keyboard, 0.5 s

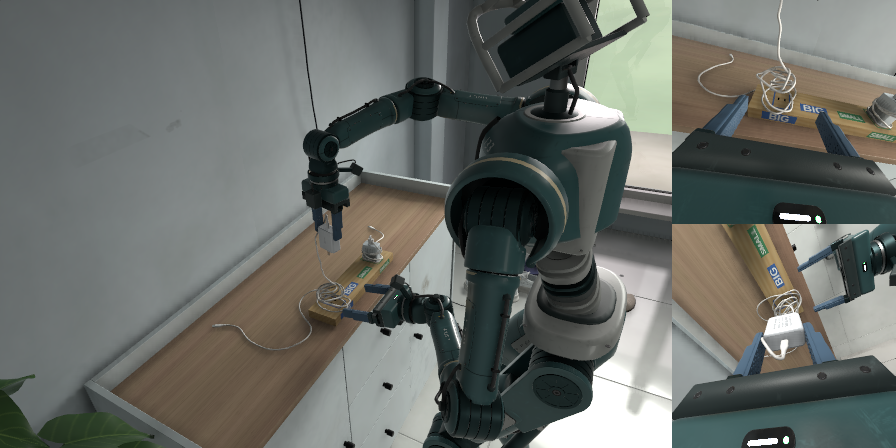R -64 573 961, -2 100 -1, 68 0 -73, 53. L -3 751 916, -83 20 52, 53 1 85, 95. Base. Camera 809, -4 50 86, 100 8 0

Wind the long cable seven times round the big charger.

R> d11 s7 e30 x9
